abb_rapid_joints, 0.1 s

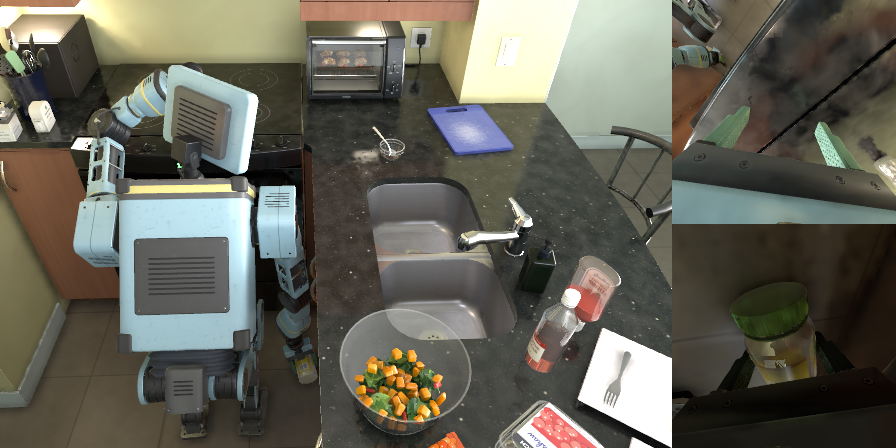R joints 42 10 -42 29 4 -42 -154, 177 -310 35, -22 -27 -94, 23 -95 22, 77. L joints 160 9 -68 85 -74 115 -155, 491 8 957, 16 -1 -99, 84 53 13, 92. Torso joints 129. Camera -1004 -331 1865, 75 -6 -66, -5 -100 2
T_ROB_R: MoveAbsJ [42.1,9.7,-42.4,29.1,4.5,-41.6,-153.8], vmax, fine, tool0;
T_ROB_R: g_MoveTo 76.7;
T_ROB_L: MoveAbsJ [159.6,9.1,-67.5,85.0,-74.0,115.2,-154.8], vmax, fine, tool0;
T_ROB_L: g_MoveTo 92.0;
Set_torso [129.5];

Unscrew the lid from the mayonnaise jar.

T_ROB_R: MoveAbsJ [42.1,9.7,-42.3,29.1,4.5,-41.6,-153.8], vmax, fine, tool0;
T_ROB_R: g_MoveTo 59.2;
